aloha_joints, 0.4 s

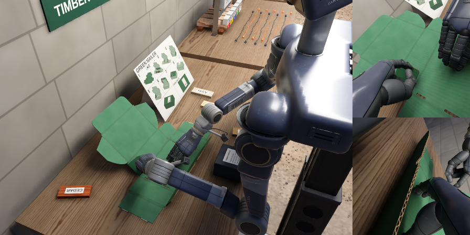R joints 63 44 -122 102 35 -33 -35, 392 -39 861, 44 -1 -90, 8 100 3, 96, tips 10 -13 122, 16 105 124, 4 103 125, -13 105 122, -28 103 103. L joints -1 -2 5 102 35 -66 -49, 450 117 905, 16 -13 -98, -74 64 -21, 0, tips 33 -78 95, 29 -111 121, 5 -40 64, -10 -38 59, -22 -37 54. Torso joints 686. Base. Camera 50 733 1767, 33 -70 -63, -91 -42 -1
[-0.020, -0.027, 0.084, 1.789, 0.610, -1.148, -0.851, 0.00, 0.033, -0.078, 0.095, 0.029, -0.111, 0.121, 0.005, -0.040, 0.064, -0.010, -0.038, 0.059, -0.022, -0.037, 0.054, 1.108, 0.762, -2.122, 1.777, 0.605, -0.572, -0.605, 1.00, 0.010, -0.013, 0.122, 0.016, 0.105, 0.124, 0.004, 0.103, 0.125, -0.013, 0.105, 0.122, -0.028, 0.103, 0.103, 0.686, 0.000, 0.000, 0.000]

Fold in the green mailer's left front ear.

[0.141, -0.027, 0.254, 1.937, 0.818, -1.632, -1.166, 0.00, 0.033, -0.078, 0.094, 0.029, -0.110, 0.122, 0.005, -0.040, 0.063, -0.010, -0.038, 0.059, -0.022, -0.037, 0.054, 1.083, 0.761, -2.118, 1.737, 0.619, -0.571, -0.614, 0.91, 0.015, -0.003, 0.125, 0.021, 0.101, 0.126, 0.004, 0.102, 0.125, -0.013, 0.105, 0.122, -0.028, 0.102, 0.104, 0.685, 0.000, 0.000, 0.000]
